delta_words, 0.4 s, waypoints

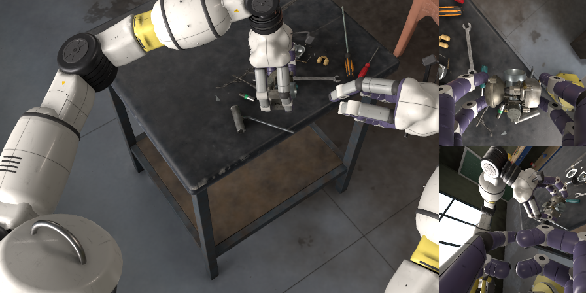R 228 1009 740, -82 35 45, 52 78 35, 0, tips 0 0 235, 29 18 173, -29 18 173, -29 -18 173. L 119 1253 957, 18 98 -10, -14 -8 -99, 109, tips 30 69 235, 29 -65 235, -29 -66 234, -29 65 235. Camera 1362, -4 85 52, 100 4 0

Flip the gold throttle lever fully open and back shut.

R right 0 tipaway 0t500500499i500500500m500500500r500500500 L right 1 down 35 away 3 tipaway 6 cw 11 tipleft 7 close 15t500481498i502535494m502535494r502463494
